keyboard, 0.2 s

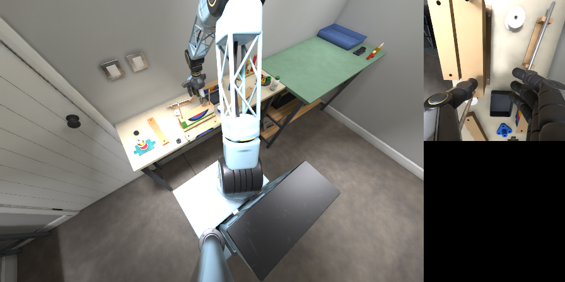R -97 701 757, -2 100 3, -56 -3 83, 70, tips 0 -48 176, 30 45 178, 0 46 178, -30 45 178. Base. Camera 864, 0 87 50, 100 0 0

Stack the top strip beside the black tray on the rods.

> d10 r1 w47 x1
